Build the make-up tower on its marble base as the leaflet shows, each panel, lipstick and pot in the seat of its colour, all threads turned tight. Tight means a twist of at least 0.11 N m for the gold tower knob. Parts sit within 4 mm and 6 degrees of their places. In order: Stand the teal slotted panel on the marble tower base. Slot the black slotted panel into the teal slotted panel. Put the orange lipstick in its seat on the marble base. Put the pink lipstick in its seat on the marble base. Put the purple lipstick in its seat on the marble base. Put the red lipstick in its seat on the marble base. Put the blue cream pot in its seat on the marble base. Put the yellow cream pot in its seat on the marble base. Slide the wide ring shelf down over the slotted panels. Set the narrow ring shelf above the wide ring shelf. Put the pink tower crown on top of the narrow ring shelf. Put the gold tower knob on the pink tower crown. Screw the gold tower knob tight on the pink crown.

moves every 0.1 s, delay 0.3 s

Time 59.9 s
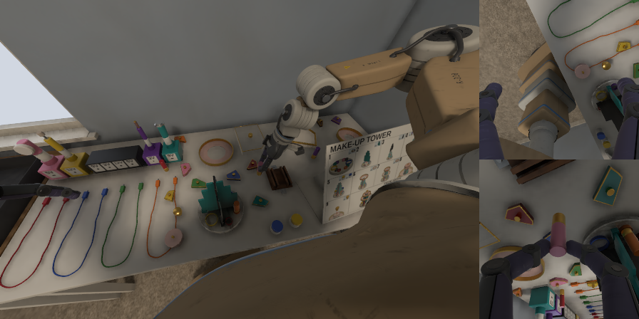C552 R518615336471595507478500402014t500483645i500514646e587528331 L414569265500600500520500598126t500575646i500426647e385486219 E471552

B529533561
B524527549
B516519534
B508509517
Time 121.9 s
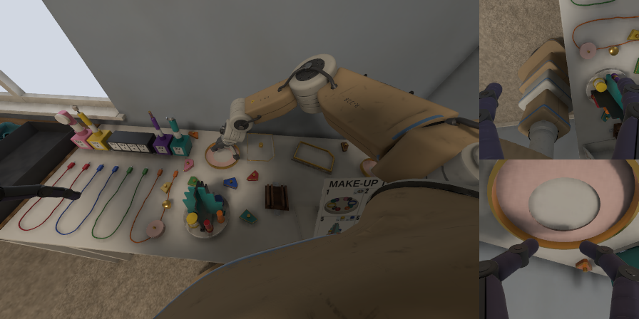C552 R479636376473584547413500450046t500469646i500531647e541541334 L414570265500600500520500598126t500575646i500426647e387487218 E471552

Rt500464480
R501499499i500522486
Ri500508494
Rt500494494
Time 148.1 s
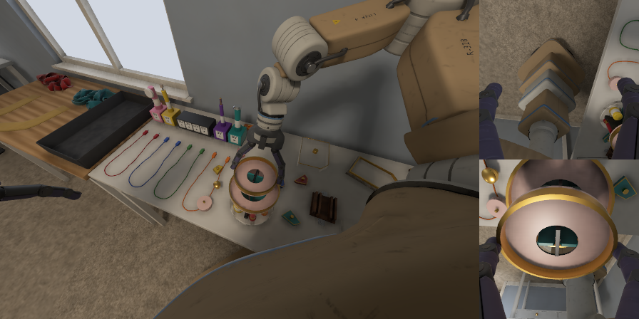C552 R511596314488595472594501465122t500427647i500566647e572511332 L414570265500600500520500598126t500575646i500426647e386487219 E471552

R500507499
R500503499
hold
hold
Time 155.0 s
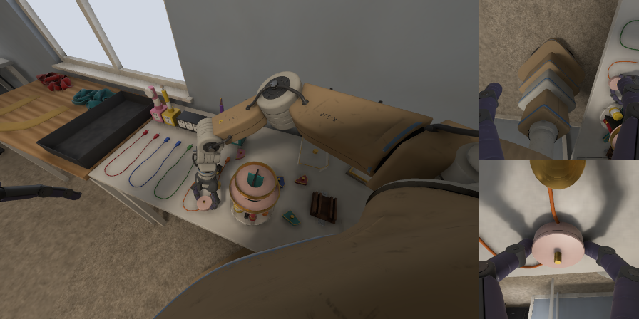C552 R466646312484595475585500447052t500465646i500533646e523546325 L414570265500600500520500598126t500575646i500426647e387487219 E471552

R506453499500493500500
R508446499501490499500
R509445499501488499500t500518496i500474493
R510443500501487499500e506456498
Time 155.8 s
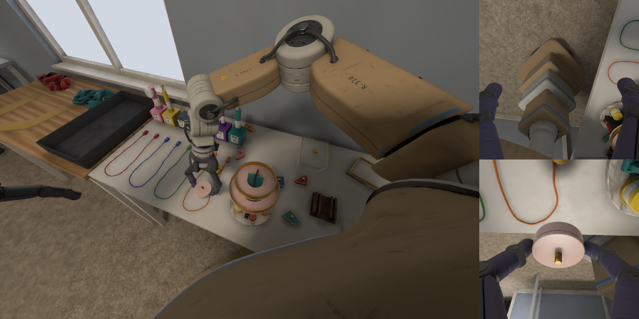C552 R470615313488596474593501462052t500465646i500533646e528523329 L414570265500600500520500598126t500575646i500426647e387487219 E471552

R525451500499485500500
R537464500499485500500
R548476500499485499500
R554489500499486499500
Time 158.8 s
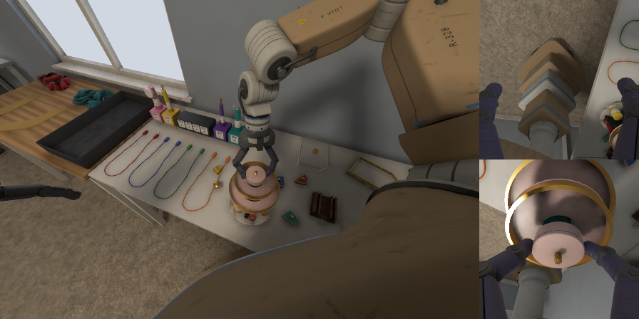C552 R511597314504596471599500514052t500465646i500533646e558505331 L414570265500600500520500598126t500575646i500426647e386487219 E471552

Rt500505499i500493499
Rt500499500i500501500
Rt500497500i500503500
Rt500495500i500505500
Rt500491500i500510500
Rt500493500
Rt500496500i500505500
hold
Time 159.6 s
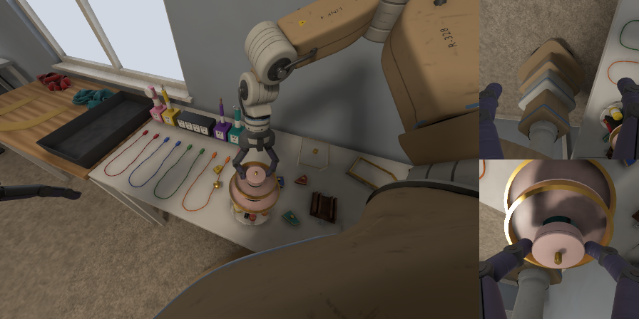C552 R511598314504596471599500514058t500462646i500536646e558506331 L414570265500600500520500598126t500575646i500426647e386487219 E471552

hold
R501498500
R500492501
R500484504
R499474506
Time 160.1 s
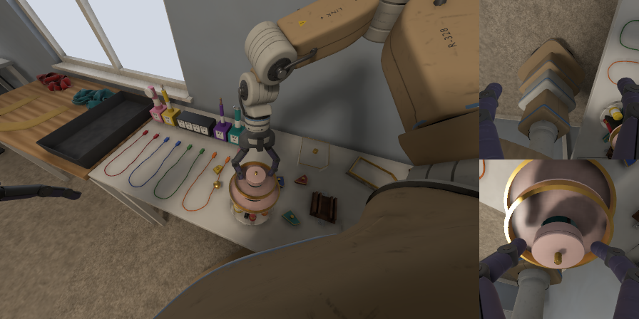C552 R511598314504596471599500514072t500455646i500544646e558506331 L414570265500600500520500598126t500575646i500426647e386487219 E471552

R499468508
R499471507
R500478505
R500488502
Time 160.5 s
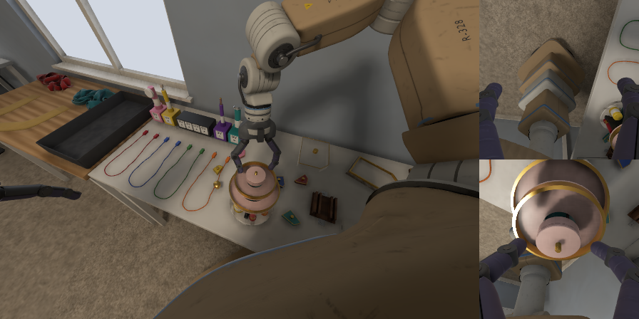C552 R510590316504596471599500514072t500455646i500544646e559502330 L414570265500600500520500598126t500575646i500426647e386487219 E471552

hold
hold
R501499499
R500500500t500505500i500495500
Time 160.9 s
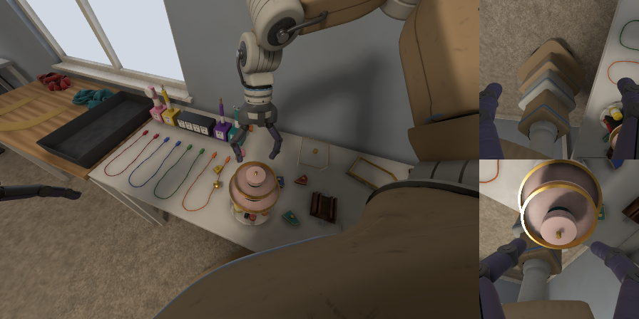C552 R510583318504596471599500514072t500455646i500544646e560497327 L414570265500600500520500598126t500575646i500426647e386487219 E471552

R497505507502499500500t500508500i500489500e491499500
R493512516503499500500t500504500i500496500
R487519526505499501500t500511499i500484498
R482526533506499501500t500499500i500502500
R477531533508498502500t500498500
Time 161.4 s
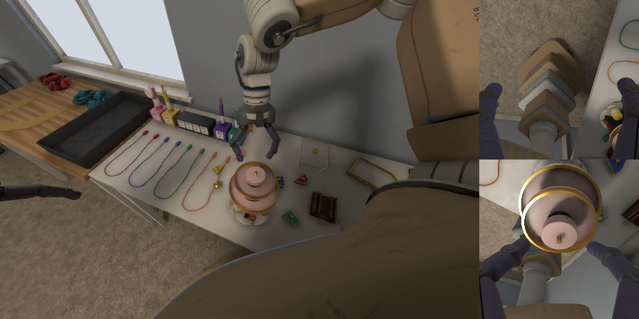C552 R509585321504596473599500515061t500461646i500538646e559498327 L414570265500600500520500598126t500575646i500426647e386487219 E471552

R473535527509497502500
R470538516509498502500
R467540505509498502500
R466540495508498502500
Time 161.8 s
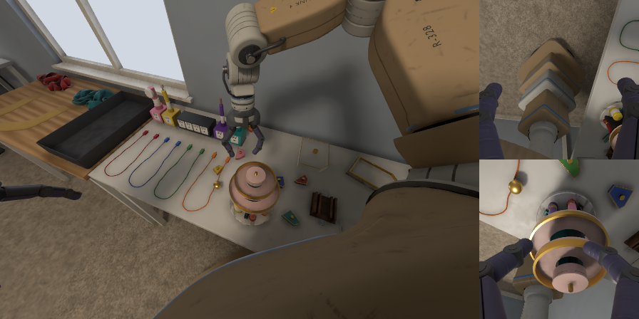C552 R501597334503598480599500517059t500461646i500537646e548503329 L414570265500600500520500598126t500575646i500426647e387487219 E471552

R465540488508498502500
R467538485508498502500
R470537485507498502500
R480532489505499502500e479530493
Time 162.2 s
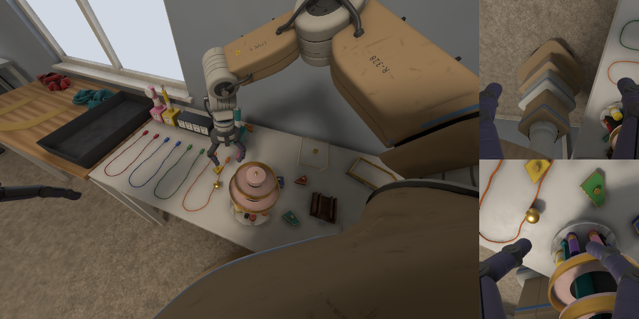C552 R487614336502600491598499520061t500461646i500539646e534514329 L414570265500600500520500598126t500575646i500426647e387487219 E471552

R490527493
R498515497
hold
hold
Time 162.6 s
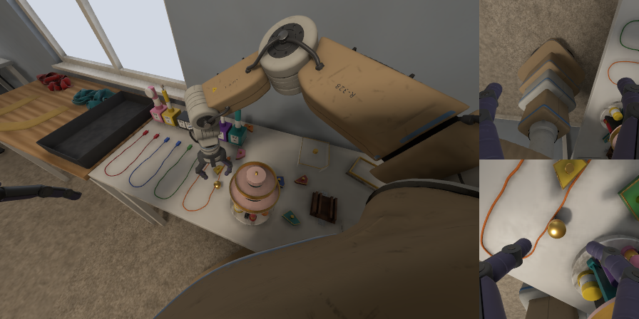C552 R476628332501600499597499522061t500461646i500539646e522525325 L414570265500600500520500598126t500575646i500426647e387487219 E471552

hold
hold
hold
hold
hold
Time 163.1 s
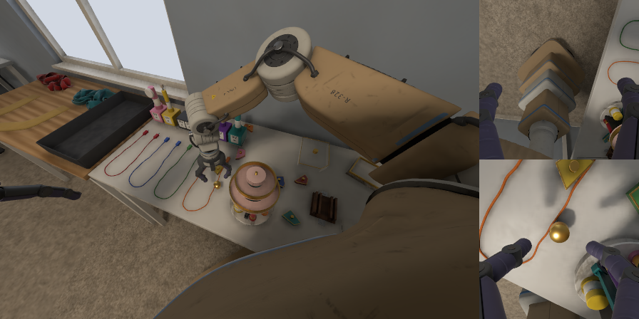C552 R476631331500600500598500522061t500461646i500539646e521529325 L414570265500600500520500598126t500575646i500426647e387487219 E471552

R502499500
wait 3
R501505499t500505500i500495500
R501512499
R502517499t500505500i500495500
R502519498t500505500i500495500e499521499
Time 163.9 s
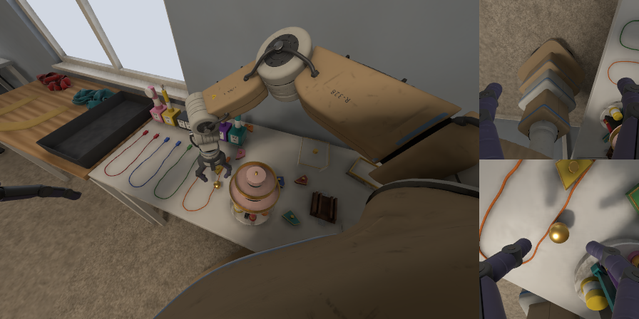C552 R476631331500600500598500522061t500461646i500539646e521529325 L414570265500600500520500598126t500575646i500426647e387487219 E471552

R502518498501499501500t500505500i500495500e501521500
R502515499t500505500i500495500
R501508499t500505500i500495500
R501502499500500500500t500505500i500495500
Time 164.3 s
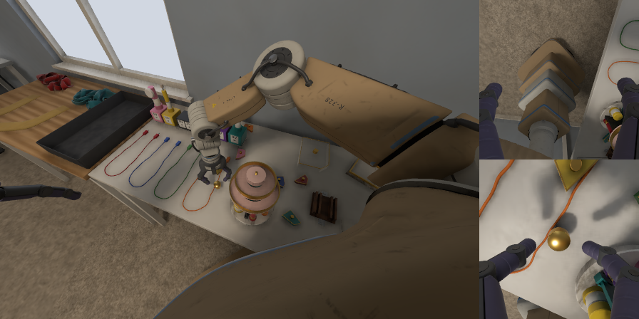C552 R476638331500600499597500522050t500466646i500533647e520535325 L414570265500600500520500598126t500575646i500426647e387487219 E471552

R501499499t500504500i500495500
Rt500504500i500495500
Rt500504500i500495500
Rt500504500i500495500
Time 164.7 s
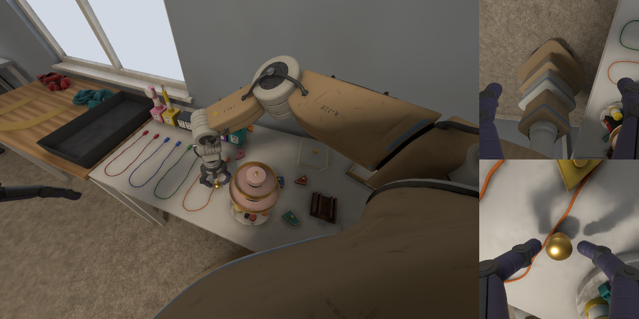C552 R476643331500600500597500523038t500473646i500528647e520539325 L414570265500600500520500598126t500575646i500426647e387487219 E471552

Rt500504500i500495500
R501496499t500502500i500498500
R502488499t500508498i500488496
R503477499500498500500t500515494i500476490
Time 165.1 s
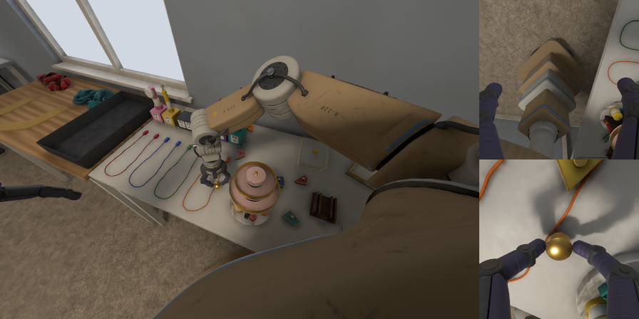C552 R476643331500600500597500523028t500478646i500522647e520539325 L414570265500600500520500598126t500575646i500426647e387487219 E471552

R506465498500491500500t500521491i500469485
R508456496500484500500
R512452494500478500500t500521491i500469485
R514451492500475500500
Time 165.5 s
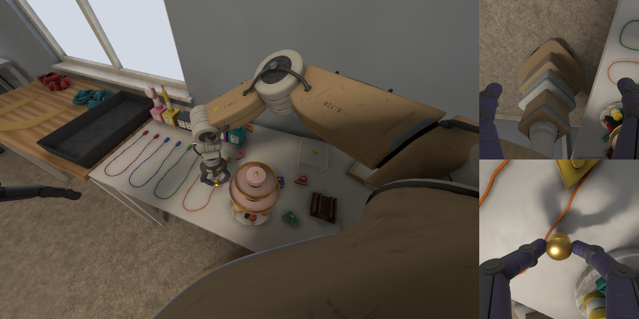C552 R476638331500600500597500524024t500479646i500520646e521536325 L414570265500600500520500598126t500575646i500426647e387487219 E471552

R515450492499473499500
R515450493499472499500
R514449492499472499500
R514450492500472499500
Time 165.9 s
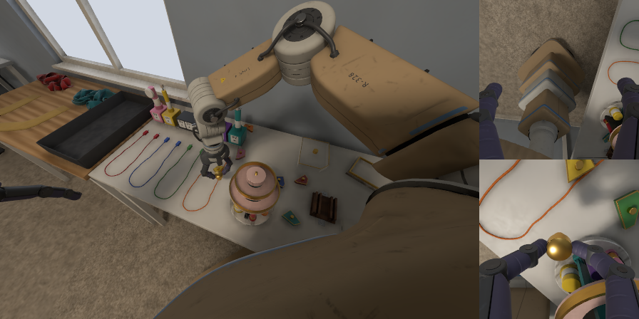C552 R480619329499600501586500551023t500480645i500520646e528520328 L414570265500600500520500598126t500575646i500426647e387487219 E471552

R515449492500472499500
R515450492499472499500
R517451491499471500500
R522454489499469500500e526468483
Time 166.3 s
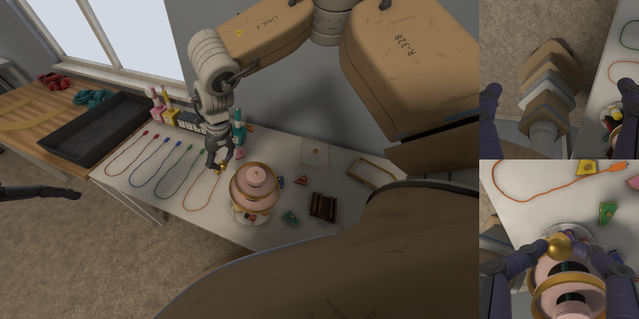C552 R486599326500600501559500581023t500480645i500520646e536503325 L414570265500600500520500598126t500575646i500426647e387487219 E471552

R530462484500467499500
R536473481500468499500
R539488479499471499500
R537502481499476499500
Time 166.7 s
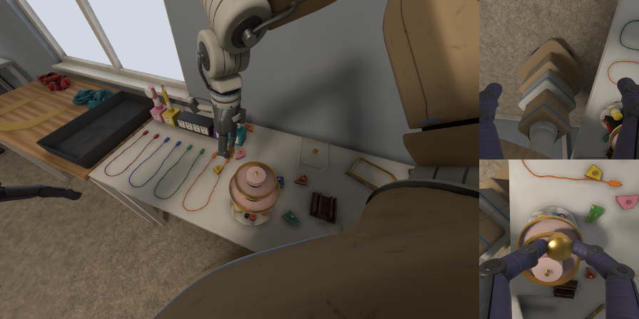C552 R493579322499600500521500598023t500480645i500520646e546489320 L414570265500600500520500598126t500575646i500426647e387487219 E471552

R525514487499485499500
R510517494499494500500
R503512497
hold
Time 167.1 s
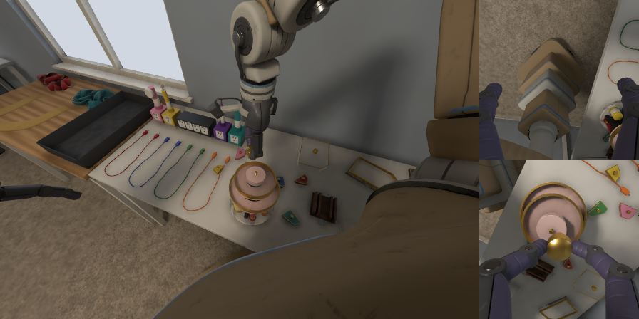C552 R508573315500600501479499598023t500480645i500520646e561483317 L414570265500600500520500598126t500575646i500426647e386487219 E471552

hold
hold
R500504499500500499500
R500510498
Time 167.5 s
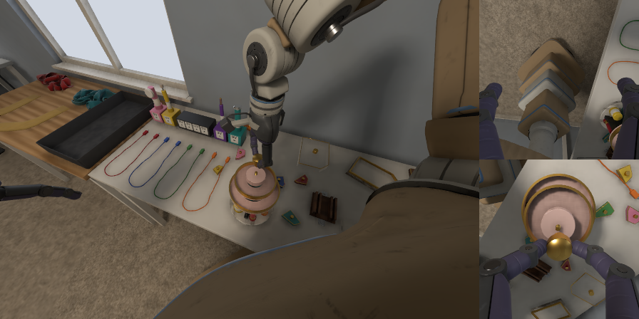C552 R511578313500600500474500597023t500480645i500520646e562486319 L414570265500600500520500598126t500575646i500426647e387487219 E471552

R500514498
R500512498
R501509498
R501506499
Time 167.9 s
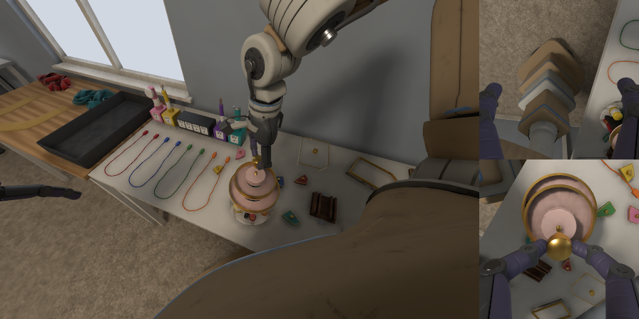C552 R511580313501600500474501597023t500480645i500520646e560487320 L414570265500600500520500598126t500575646i500426647e386487219 E471552

R501505499
R501504499
R501504499
R500505499
